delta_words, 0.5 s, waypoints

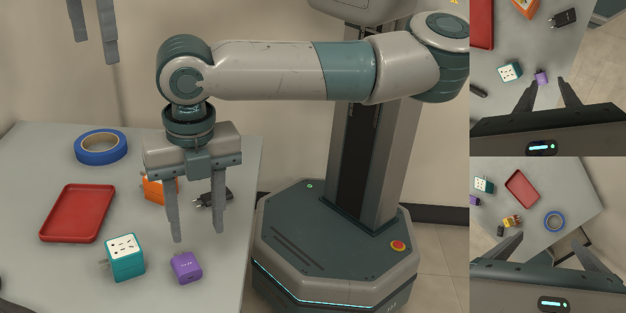R -263 336 865, 0 100 0, -61 0 79, 128. L -57 499 542, 1 100 1, 95 -1 30, 54. Camera 588, 0 56 83, 100 0 0

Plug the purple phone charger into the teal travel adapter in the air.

R right 0 tipaway 0 L left 28 down 18 away 1 ccw 7
